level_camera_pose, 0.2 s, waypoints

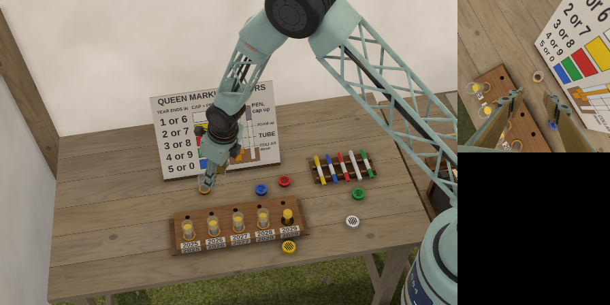R -126 1402 1059, -16 98 9, 51 0 86, 56. Base. Camera 1540, -5 77 64, 100 6 0
R469850515484598509551500586056 B500500500

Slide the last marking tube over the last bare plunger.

R460853522485598509552500586056
